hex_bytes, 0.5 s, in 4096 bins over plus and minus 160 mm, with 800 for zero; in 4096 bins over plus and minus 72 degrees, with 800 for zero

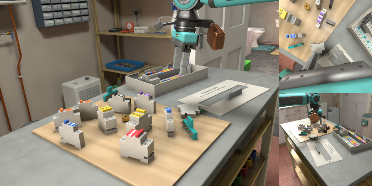R 121 225 809, -14 99 -1, -18 -2 98, 58. Base. Camera 377, -2 35 94, 100 6 0

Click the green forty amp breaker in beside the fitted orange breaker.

57D5BFB0F7E798E8B378B800800800
